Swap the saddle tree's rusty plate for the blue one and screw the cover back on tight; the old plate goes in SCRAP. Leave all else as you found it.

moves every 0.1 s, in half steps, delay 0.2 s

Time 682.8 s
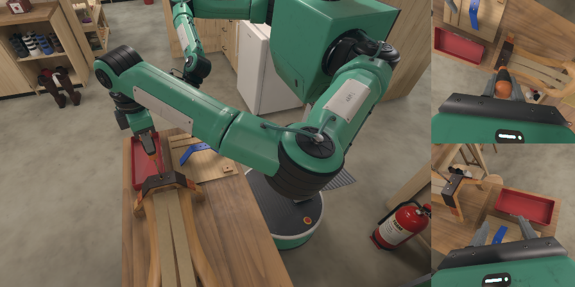C546 R456642413453577456431500573066e464577526 L453610353500600500555500417029e534572310

L507502500498394499500
L507502500498392499500
L507502500497392501500
L506502501498392499500
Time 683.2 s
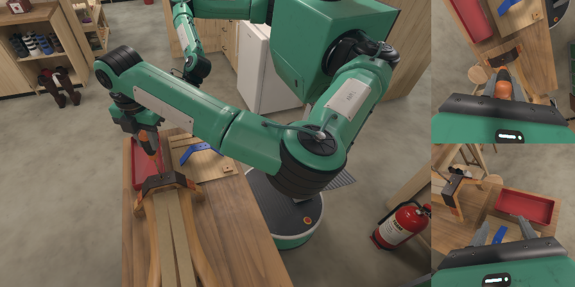C546 R456642413453577456431500573066e464577526 L453609353500600500598500478029e534572310

L506502501498392499500
L507502504498392499500
L507502504498392499500e495492504
L504502505498394499500
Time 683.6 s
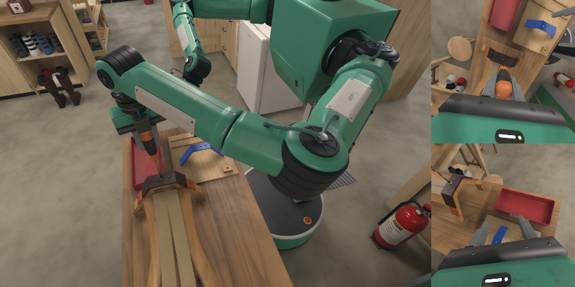C546 R456642413453577456431500573066e464577526 L454609353500600501585500553029e535572309

L504502505498394499500
L504502505498394499500
L502502504498392499500
L502502504498392499500
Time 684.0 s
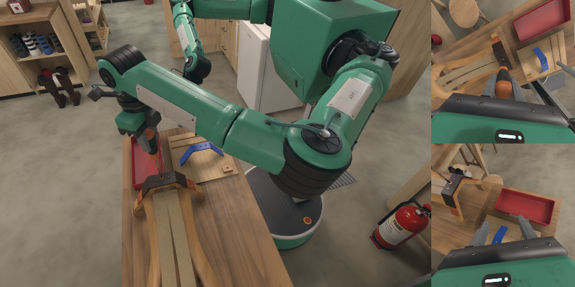C546 R456642413453577456431500573066e464577526 L454609354499600500524500597029e535570309

L501502506498392499500
L500502504499392497500
L501502503499394497500
L501502503498394499500
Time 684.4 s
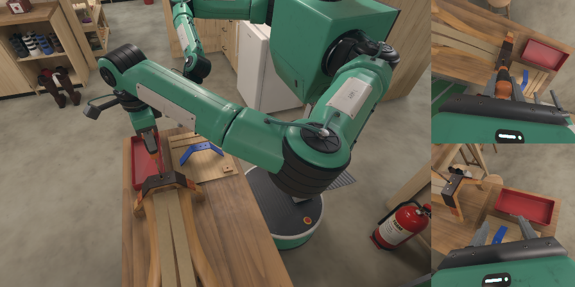C546 R456642413453577456431500573066e464577526 L454609355499600500449500586029e535570309

L501502503498392499500
L499502502498392499500e491496506
L498502499499392497500
L500502500498400499500
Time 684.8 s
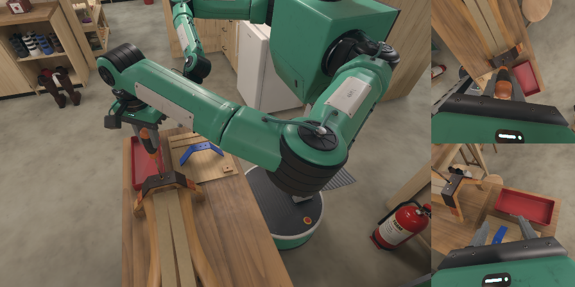C546 R456642413453577456431500573066e464577526 L454609355499600500404500526029e534570310

L502494501500436500500
L502486501500482500500
L503484502501542498500
L507490504500590500500
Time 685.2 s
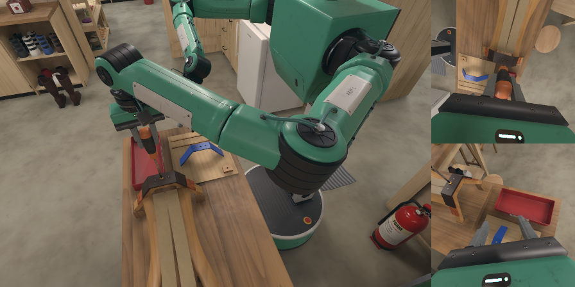C546 R456642413453577456431500573066e464577526 L453609355500600500408500462029e534569310

L508496502500612500500e499498502
L506498501502614501500
L506496501502614501500
L507496500502616501500
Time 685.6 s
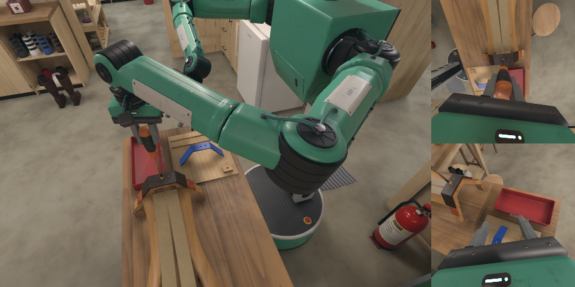C546 R456642413453577456431500573066e464577526 L454608355500600500401500512029e534568310

L506498499500614500500
L506498499500614500500
L504498498500614500500
L504498498503616499500
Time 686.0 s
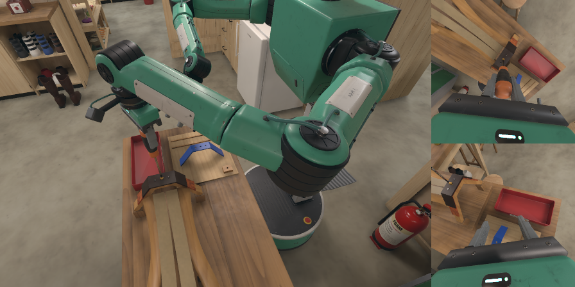C546 R456642413453577456431500573066e464577526 L454608354500600500442500582029e534569310

L504498498503616499500
L501498498502616501500e496500502
L501496498502614501500
L500496500500614500500
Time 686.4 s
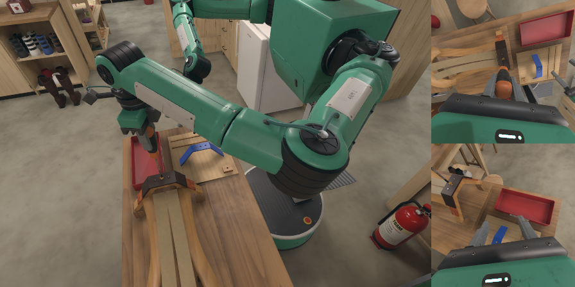C546 R456642413453577456431500573066e464577526 L455608354500600500522500598029e535571309

L500498500500616500500
L498498499502616501500
L498498499502614501500
L499498502500614500500
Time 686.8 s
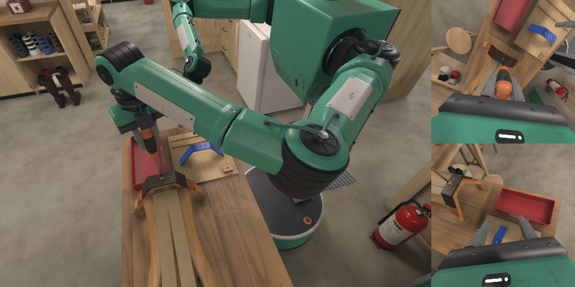C546 R456642413453577456431500573066e464577526 L454608353500600500587500549029e534571309

L498498503500616500500
L498498503501616498500e490500508
L498496503501616498500
L500496504502614501500
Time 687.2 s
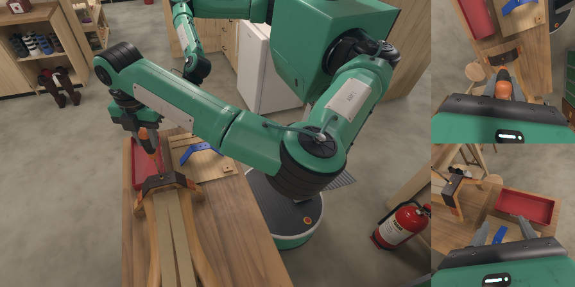C546 R456642413453577456431500573066e464577526 L453608353500600500595500468029e534572310

L500498504502614501500
L501498506500608500500
L502496504500568500500
L502496504500526500500
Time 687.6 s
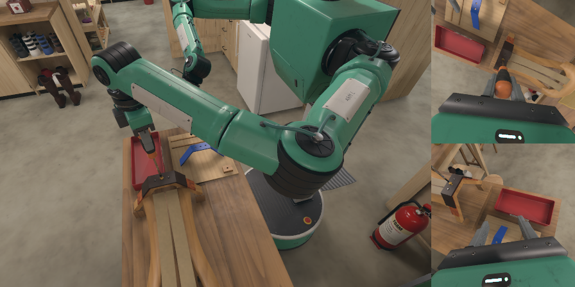C546 R456642413453577456431500573066e464577526 L453608353500600500540500408029e533572310

hold
L501498503500502500500
L502498501
hold
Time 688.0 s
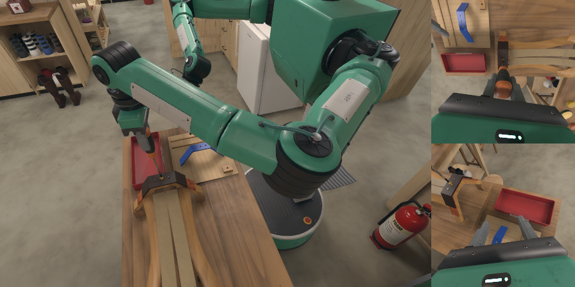C546 R456642413453577456431500573066e464577526 L453608353500600500511500401029e533572311

hold
hold
L502504504
L502510504500492500500
L503510502500456500500e496500502
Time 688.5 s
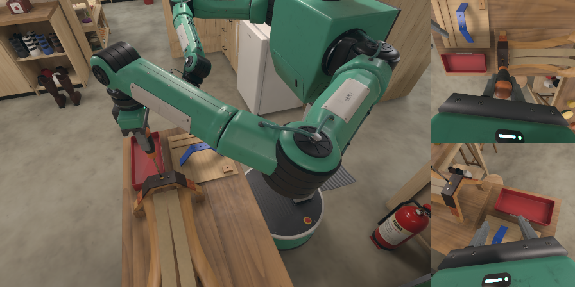C546 R456642413453577456431500573066e464577526 L452608353500600500510500400029e533572311

L504502498500418500500e500498500
L506502499498398499500
L506500499498394499500
L506500499498394499500
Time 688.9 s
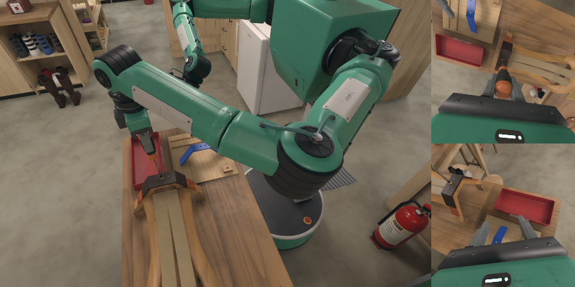C546 R456642413453577456431500573066e464577526 L453609353500600501548501412029e533572310

L506500499498394499500
L507500500498394499500
L507500500497394501500e500496500
L506500501497394501500
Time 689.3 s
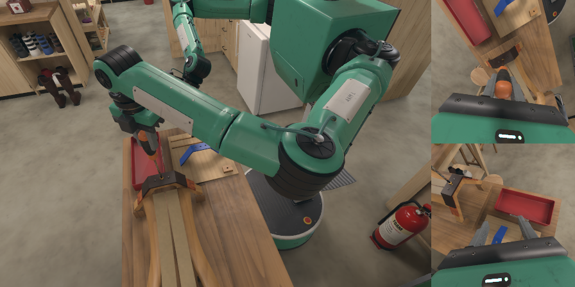C546 R456642413453577456431500573066e464577526 L453609353500600500595500470029e534573310

L506500501498394499500
L505500503498392499500
L507500504498392499500
L507500504498394499500
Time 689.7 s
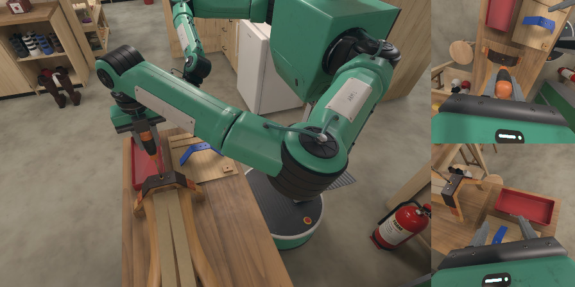C546 R456642413453577456431500573066e464577526 L454609353500600501589500545029e535572309

L505500503498394499500e495496504
L504500505498394499500
L503500507497394498500
L503500507497394498500
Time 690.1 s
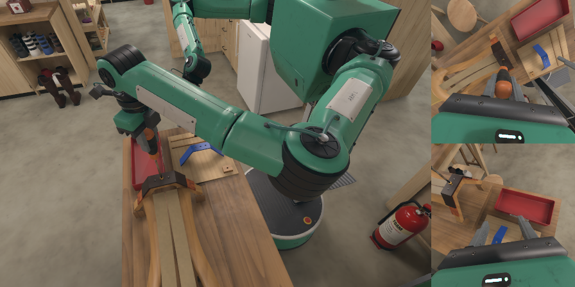C546 R456642413453577456431500573066e464577526 L454609354499600501532500595029e535572309

L502500504498394499500
L502502504498394499500e494492506
L501502503498392499500
L501502503499392497500
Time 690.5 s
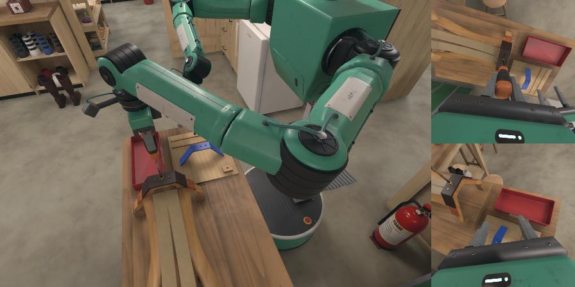C546 R456642413453577456431500573066e464577526 L454609354499600500457500590029e534571309

L499502502499394497500
L499502502499394497500
L501502503498394499500
L501502503498394499500
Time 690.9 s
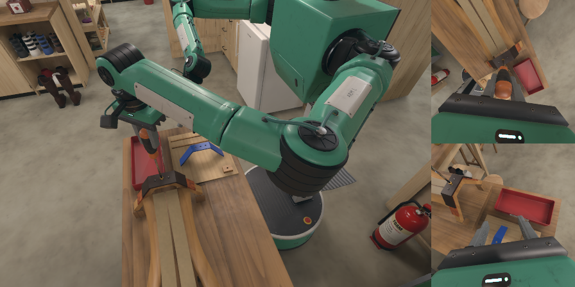C546 R456642413453577456431500573066e464577526 L454609355500600500406500534029e534570310

L499500502498400499500
L500492500499436497500
L502486501501484498500
L505484503500542500500
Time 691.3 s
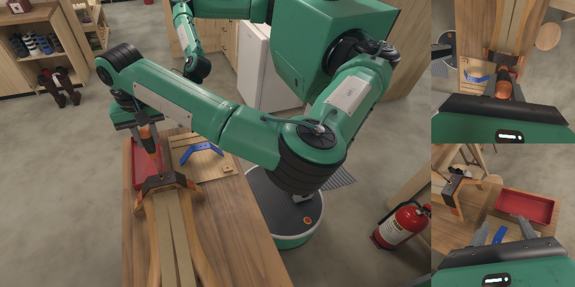C546 R456642413453577456431500573066e464577526 L453609355500600500407500463029e534569310

L507490504500588500500
L508496502500612500500
L506498501502614501500
L506498501502614501500e500500500
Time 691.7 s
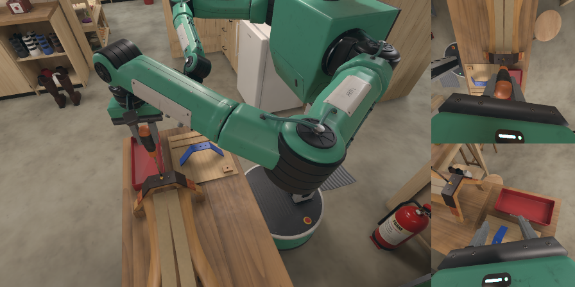C546 R456642413453577456431500573066e464577526 L453607355501600500400501501029e533569311

L507498500502616501500
L506496499502616501500
L506496499500614500500
L504498498500614500500
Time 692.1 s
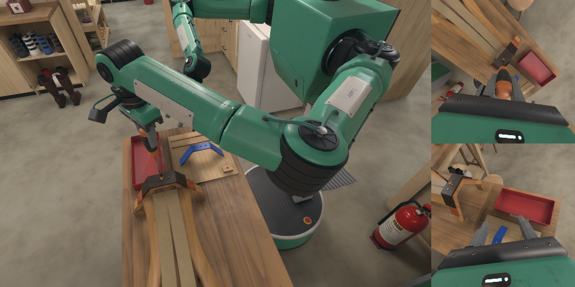C546 R456642413453577456431500573066e464577526 L454607355500600500434500575029e534569310

L504498498500616500500
L501498498503616499500
L501496498503614499500
L501498498502614501500e496500502
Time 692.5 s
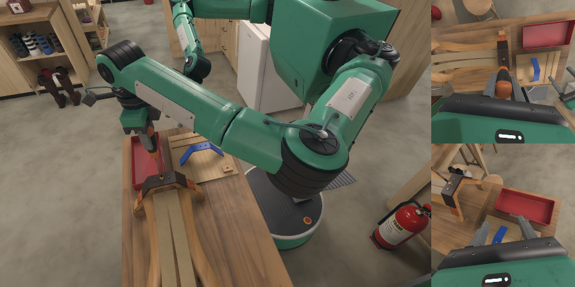C546 R456642413453577456431500573066e464577526 L455607354500600499511501599029e534571310

L501498498502616501500
L500498500500616500500
L498498499500616500500
L497498501502614501500
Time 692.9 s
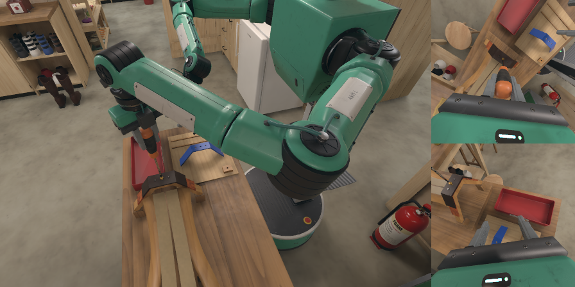C546 R456642413453577456431500573066e464577526 L454607353500600500581500559029e535571309

L499498502503614499500
L499496502500616500500
L498496503500616500500
L500496504500616500500
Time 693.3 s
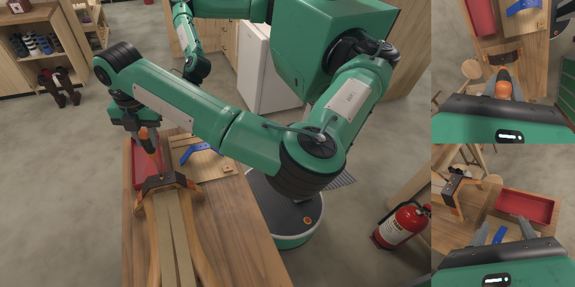C546 R456642413453577456431500573066e464577526 L453608353500600500598500479029e534572310

L500498504502614501500e491496506
L500498504502614501500
L500496504501608498500
L501496506500570500500
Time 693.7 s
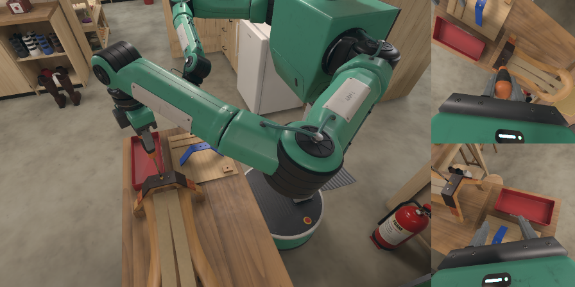C546 R456642413453577456431500573066e464577526 L453608353500600500550500413029e533572310

hold
L503498502500504500500
hold
hold
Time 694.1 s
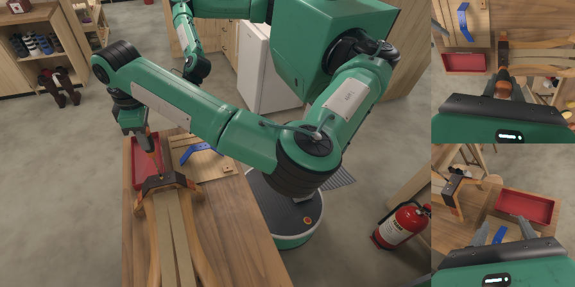C546 R456642413453577456431500573066e464577526 L452607354500600500511500401029e533572311

L502506504
L502514504500492500500
L503510499500454500500
L504502498500412500500
L504502498498390499500
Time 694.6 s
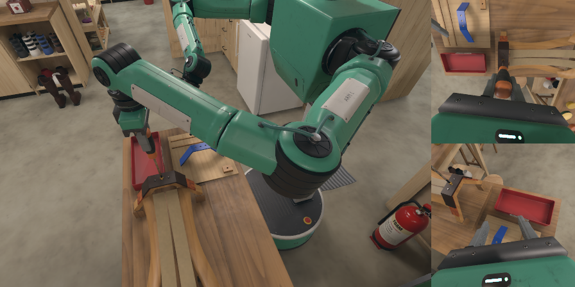C546 R456642413453577456431500573066e464577526 L452609354500600500513500401029e533573310

L506502499497384501500
L506502499497384501500
L506502499498384499500
L506502499498386499500e499494502
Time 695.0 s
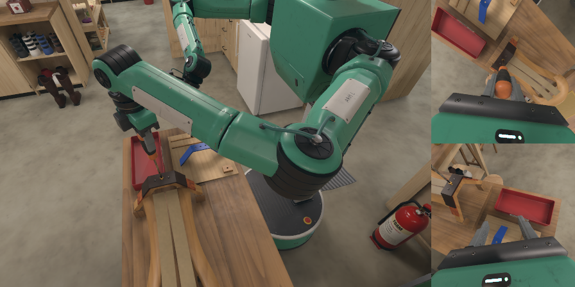C546 R456642413453577456431500573066e464577526 L453609353500600500575500434029e533573310

L507502500498384499500
L509502501497384501500
L508502502497384501500
L506502501498384499500
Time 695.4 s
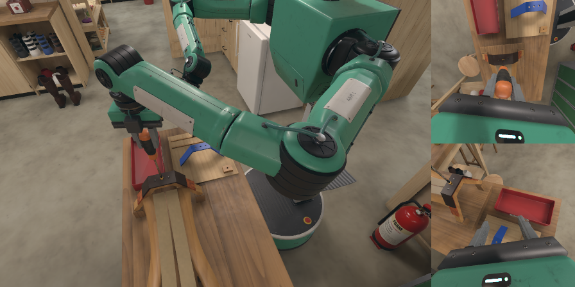C546 R456642413453577456431500573066e464577526 L454609353500600500599500511029e534572310

L505502503498384499500
L505502503498386499500
L504502505498386499500
L504502505498384499500
